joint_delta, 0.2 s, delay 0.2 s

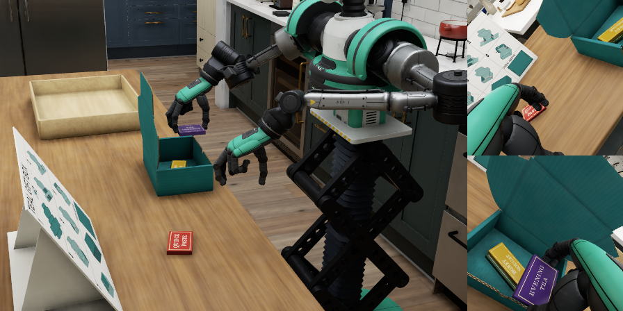R joints 53 29 -54 118 27 -100 60, 473 -52 985, 0 0 -100, 100 -1 0, 67, tips 15 6 125, 23 89 126, 6 88 125, -10 43 56, -22 42 51. L joints 37 90 -40 125 73 -48 21, 436 300 977, 0 0 -100, -94 33 0, 73, tips 15 -3 124, 23 -91 126, 7 -91 126, -10 -40 66, -22 -39 60. Torso joints 294. Base. Camera 845 1466 1552, -29 -88 -39, -95 30 2

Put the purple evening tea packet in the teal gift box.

R505428459362450577494485t503536494i499482499m500481497r500500500l501500500 L547323509324458415412499t500500500i500500500m500500500r500500499l500500500 B500500500
